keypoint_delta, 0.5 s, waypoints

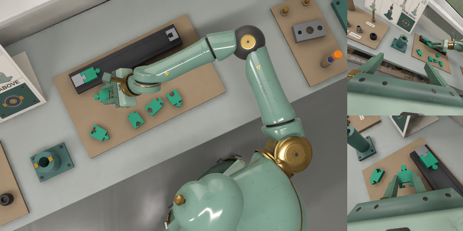R -227 1283 218, -67 73 -9, -13 0 99, 36. L -319 1131 -217, -27 55 79, 83 -27 48, 110. Base. Camera 1363, -1 99 12, 100 1 0

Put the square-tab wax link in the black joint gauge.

R522492497488500610544501581 L500500500 B500500500
